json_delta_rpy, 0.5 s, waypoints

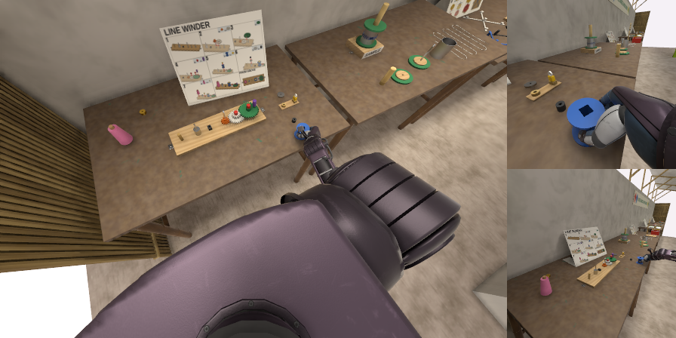R 399 -451 22, 66 7 -74, 11 -99 0, 15, tips 12 19 104, 12 57 105, 6 36 57, -8 34 51, -18 33 46. Base. Head -30 66. Camera 101 -33 670, 35 -20 -91, -50 -87 0

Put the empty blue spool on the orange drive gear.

{"arm": {"position": {"x": 8.5, "y": 9.9, "z": 27.4}, "rotation": {"roll": 0.1, "pitch": 0.0, "yaw": 0.8}, "grip": 0.01, "thumb": {"thumb_x": 1.3, "thumb_y": 17.9, "thumb_z": -4.7}, "index": {"index_x": 3.0, "index_y": -18.0, "index_z": -6.0}, "middle": {"middle_x": 0.0, "middle_y": 1.1, "middle_z": -4.0}, "ring": {"ring_x": 0.0, "ring_y": 0.0, "ring_z": -3.2}, "little": {"little_x": -0.2, "little_y": 1.2, "little_z": -3.3}}, "base": {"forward": 0.0, "left": -0.1, "turn_left": 0.0}}
